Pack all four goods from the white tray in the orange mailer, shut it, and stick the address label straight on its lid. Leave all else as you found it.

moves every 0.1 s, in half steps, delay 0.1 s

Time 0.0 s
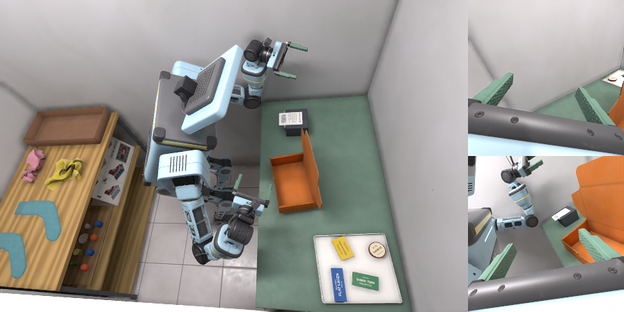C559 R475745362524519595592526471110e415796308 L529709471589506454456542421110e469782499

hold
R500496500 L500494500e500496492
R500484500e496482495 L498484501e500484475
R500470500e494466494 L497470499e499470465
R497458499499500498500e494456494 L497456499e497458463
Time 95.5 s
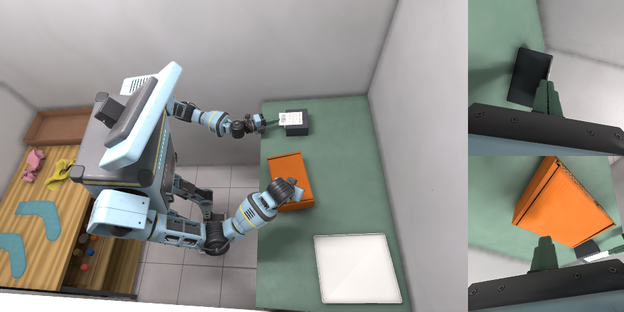C559 R513770361527588540415501553000e435756310 L502790464595513528513401504000e380776481

Le508492512
Le517482526
Le522476535
Le524474536
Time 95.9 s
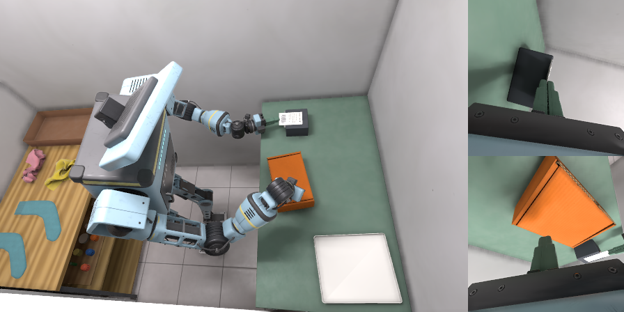C559 R513770361527588540415501553000e435756310 L502790464595513528513401504000e382772485

Le525472534
L498494501e519476528
L496482501e508482520
L492464500e500486521
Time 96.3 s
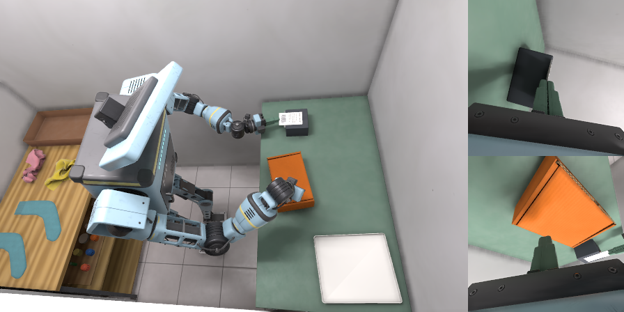C559 R513770361527588540415501553000e435756310 L502789464595514528513401504000e386768491

L489442499e499482523
L489440491
L492446475500498500500
L495466451500496500500
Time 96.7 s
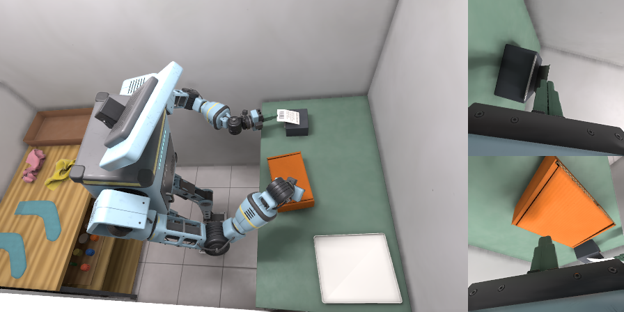C559 R513770361527588540415501553000e435756310 L499778463595514528514401504000e386765494

L499480423500492500500
L502492405501492502500
L502498399499492503500
L500500401499490503500e536534409
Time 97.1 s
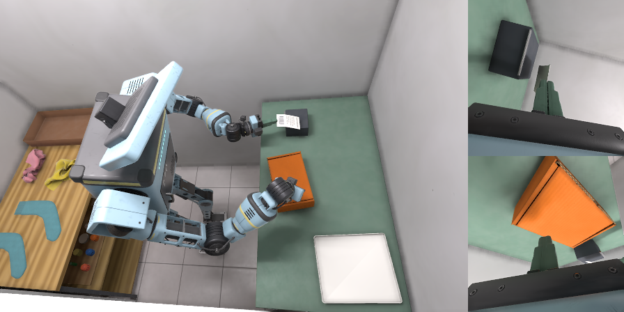C559 R513770361527588540415501553000e435756310 L499774446593515533514401505000e393774478

L500500401500490500500e536528409
L501500403500492500500
L500504401501492502500
L500500401500492500500
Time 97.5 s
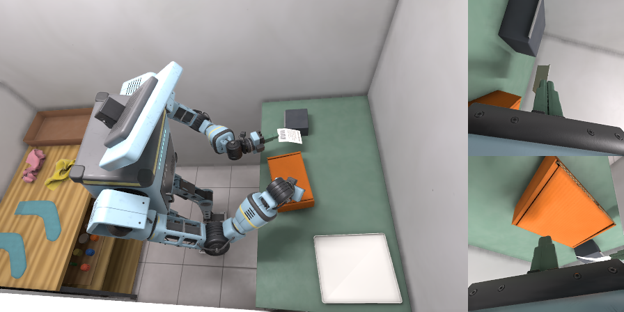C559 R513770361526588540415501553000e435756310 L499774425591516539515401506000e400779458

L500500401500494500500
L500502401500494500500
L500502399500494500500e526490410
L499502402499496498500
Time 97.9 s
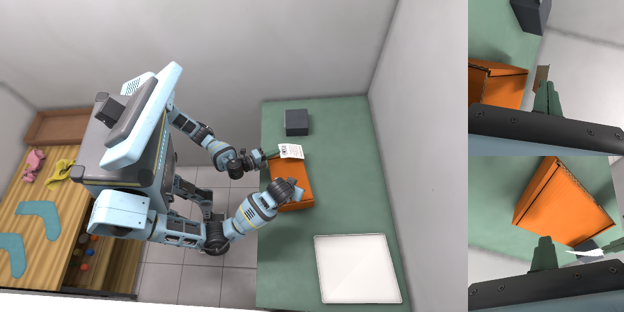C559 R513770361527588540415501553000e435756310 L499774403589516544514401507000e405779437

L500502401501498497500
L500504412e524474430
L500504433500500500500e522476449
L500504460
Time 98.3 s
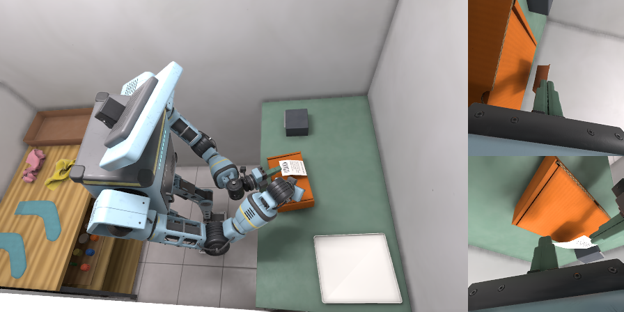C559 R513770361527588540415502553000e435755310 L499774382588514546512401506000e410774422

L499506484500500500500
hold
hold
hold
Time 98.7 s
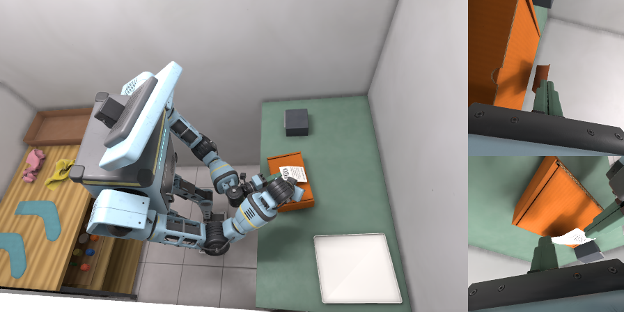C559 R513770361527588540415501553000e435756310 L499775379588514546512401506000e410773420

L498506501
R501502502 L496510501
R505508515498492501500 L494516500
R509516535497484503500 L492520500
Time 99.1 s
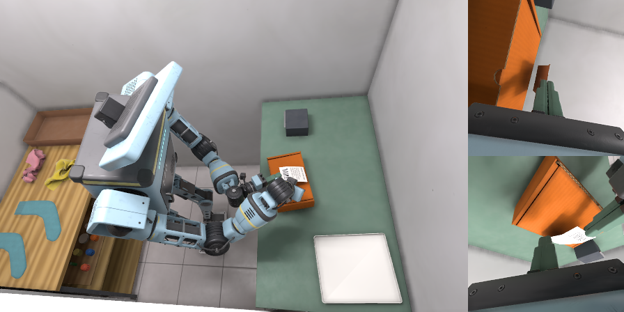C559 R513770362526588540415501553000e436755310 L499776380588514546512401506000e409774420

R515526554497476503500 L490524501
R519534567495470504500 L492524500
R518536570495468504500 L491524499
R516536564494470502500 L491522499
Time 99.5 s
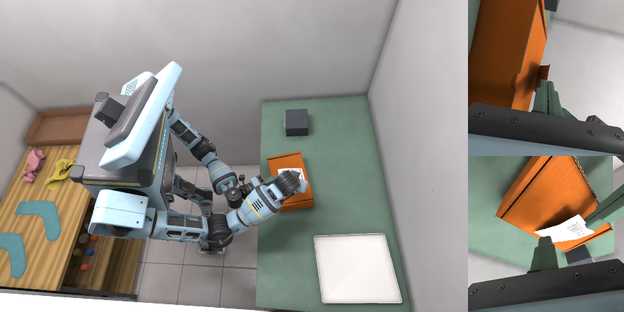C559 R516777374516590541406500535000e442747320 L497781379588514546512401506000e408775421

R510542545498482501500 L494518500
R503546530 L496512499
R500542515
R500532506
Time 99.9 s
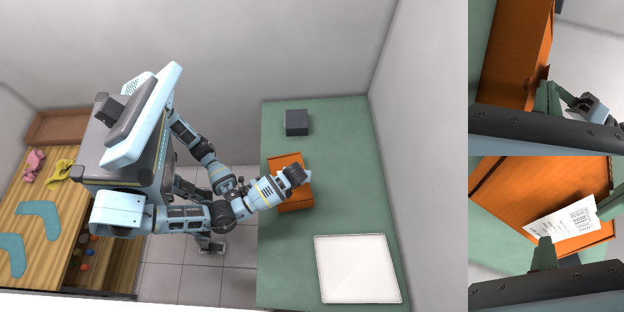C559 R518786383510590541403500525000e443744327 L495785379588514546512401506000e407775420

R501522502 L500500500
R500516500 L500500500498500501513
R499516498 L500496500
L497492499
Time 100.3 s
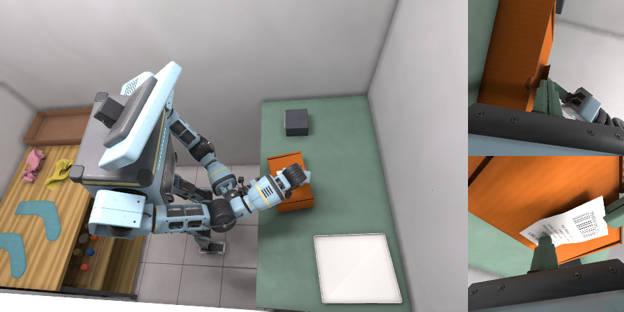C559 R518788384511590542403500525000e442744328 L495784379588514546513401507007e407775420

R499516498 L492494496500500500500
L481496493
L469498495
R499514498 L460496500500500500508
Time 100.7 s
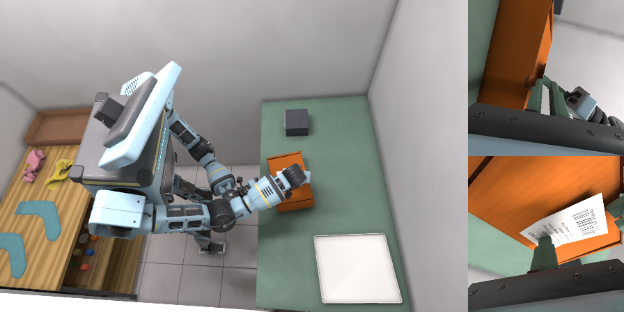C559 R518788384511590542403501525000e442744328 L491783378588514545513401507013e404777421

R496500499 L457492518
R489486497 L458490538500500500515
R463484495 L458484559
R441492493 L459480569501500497524e475518573
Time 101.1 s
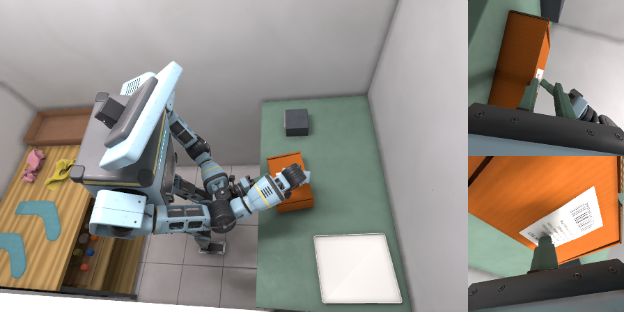C559 R516787383511590541403500525000e441748325 L483782384588515545513401507036e397781430

R452516494 L464480580e477514581
R478528496 L473478586500498500520e475510581
R496522499 L481480573e481504565
L487488552
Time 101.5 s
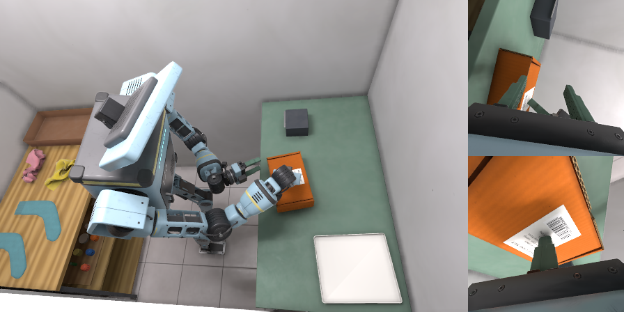C559 R508789382511590541403501525000e436754322 L476777401588514545513401507070e393783446

R497498499499500503500 L496494526
R489486497 L500498508
R465482496
R443492493
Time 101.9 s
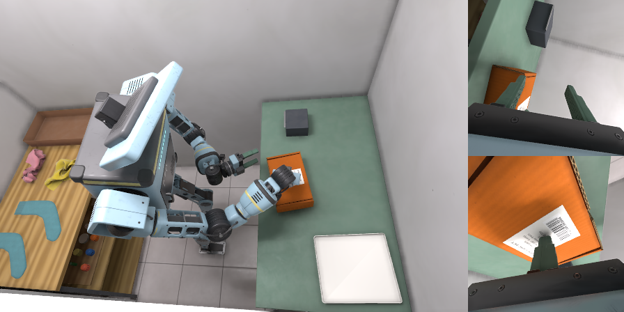C559 R506787382511591541403500525000e435756321 L475776406588514546513401507070e392783449

R454516493
R480530498
R496524501
hold
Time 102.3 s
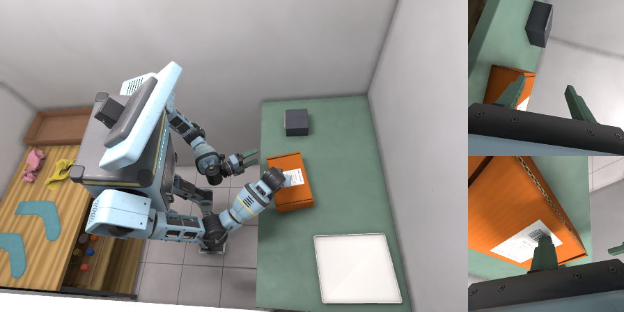C559 R499789381511590541403501525000e431761318 L474776406588514546512401507070e392783449

hold
hold
R499500498
R499488498
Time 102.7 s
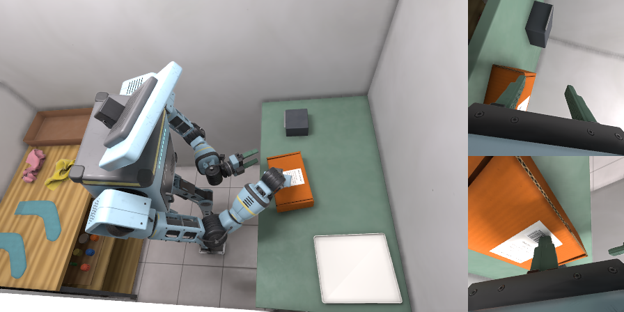C559 R498789381511591541403500525000e431761318 L474776406588514546513401507070e392783449

R499464496
R498446488502502499526
R494446466504506499500
R490452447508512498540
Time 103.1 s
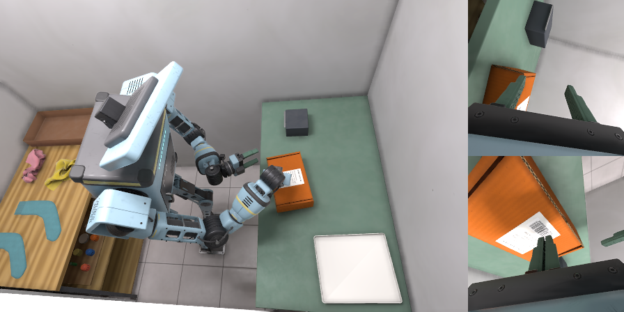C559 R498780378512590542404500527016e432760315 L474776406588514546512401507070e392783449

R488454435510516497536
R489454430511516494540
R486454429511514494532
R486456429510514497531
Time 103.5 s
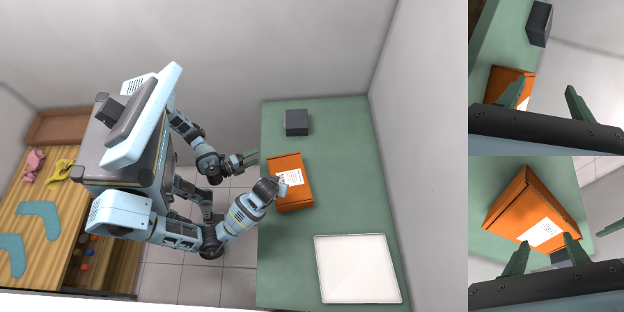C559 R495769363521586547408502538074e427764305 L474776406588514546512401507070e392783449

R490466442508512498500e486502456
R493476458506510498500e492496454
R495488478e497494470
hold
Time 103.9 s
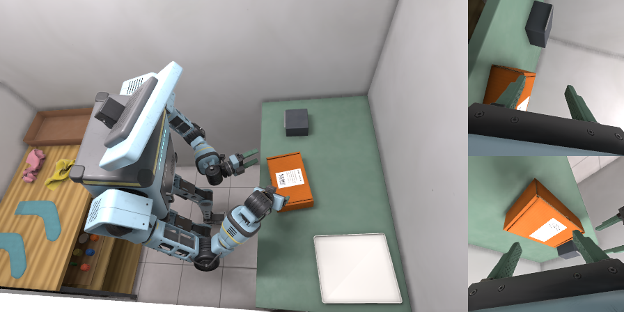C559 R493764353525584549411501545090e425763296 L474776406588514546512401507070e392783449

hold
hold
hold
hold
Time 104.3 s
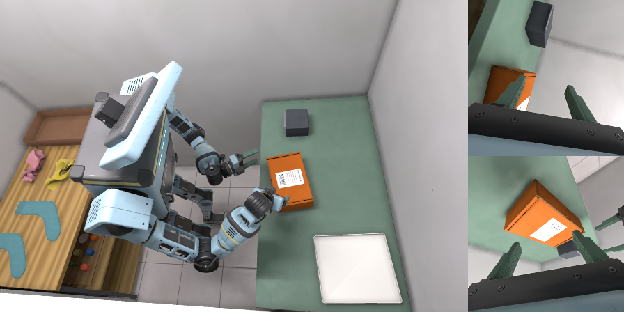C559 R493763353525584549411501545090e425763296 L474776406588514546512401507070e392783449

hold
R500500500
hold
hold
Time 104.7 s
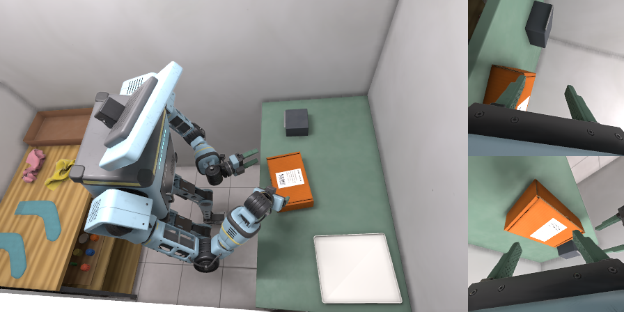C559 R493763353525584549411501545090e425763296 L474776406588514546512401507070e392783449

hold
hold
hold
hold
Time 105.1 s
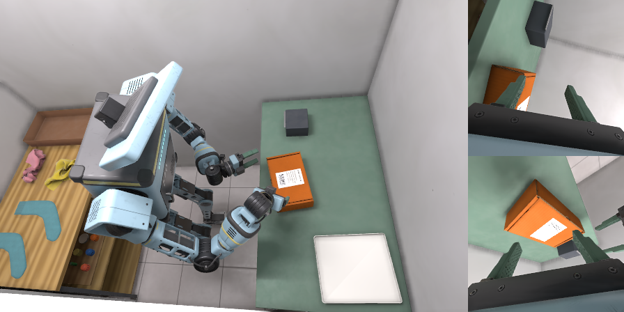C559 R493763353525584549411501545090e425763296 L474776406588514546512401507070e392783449

done
